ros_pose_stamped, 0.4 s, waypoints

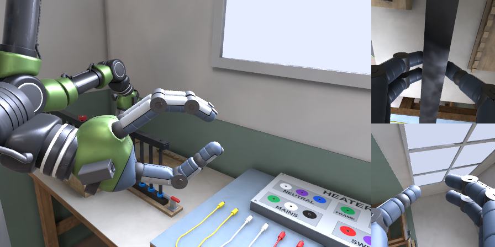R 404 -221 508, 97 0 25, -25 0 97, 30, tips 0 -24 146, 12 23 147, -12 23 147. L 226 460 248, -2 -3 -100, 70 71 -4, 20, tips 0 19 145, 12 -17 146, -12 -17 146. Base. Camera 357 -504 619, 8 94 -34, 100 -8 3
right_pose: {position: {x: 0.4037, y: -0.2214, z: 0.5081}, orientation: {x: 0.432, y: 0.431, z: 0.559, w: 0.561}}
right_gripper: {position: 0.0300}
right_thumb: {thumb_x: 0.0000, thumb_y: -0.0242, thumb_z: 0.1457}
right_index: {index_x: 0.0115, index_y: 0.0229, index_z: 0.1467}
right_middle: {middle_x: -0.0115, middle_y: 0.0229, middle_z: 0.1467}
left_pose: {position: {x: 0.2261, y: 0.4599, z: 0.2477}, orientation: {x: -0.379, y: -0.925, z: 0.020, w: 0.005}}
left_gripper: {position: 0.0197}
left_thumb: {thumb_x: 0.0000, thumb_y: 0.0194, thumb_z: 0.1452}
left_index: {index_x: 0.0115, index_y: -0.0173, index_z: 0.1462}
left_middle: {middle_x: -0.0115, middle_y: -0.0175, middle_z: 0.1458}
base: {forward: 0.0000, left: 0.0000, turn_left: 0.000}

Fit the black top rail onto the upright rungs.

right_pose: {position: {x: 0.4037, y: -0.2215, z: 0.5081}, orientation: {x: 0.432, y: 0.431, z: 0.559, w: 0.561}}
right_thumb: {thumb_x: 0.0000, thumb_y: -0.0245, thumb_z: 0.1458}
right_index: {index_x: 0.0115, index_y: 0.0232, index_z: 0.1468}
right_middle: {middle_x: -0.0115, middle_y: 0.0232, middle_z: 0.1468}
left_pose: {position: {x: 0.2267, y: 0.4593, z: 0.2449}, orientation: {x: -0.380, y: -0.925, z: 0.020, w: 0.005}}
left_gripper: {position: 0.0050}
left_thumb: {thumb_x: 0.0000, thumb_y: -0.0036, thumb_z: 0.1353}
left_index: {index_x: 0.0115, index_y: 0.0017, index_z: 0.1382}
left_middle: {middle_x: -0.0115, middle_y: 0.0005, middle_z: 0.1378}
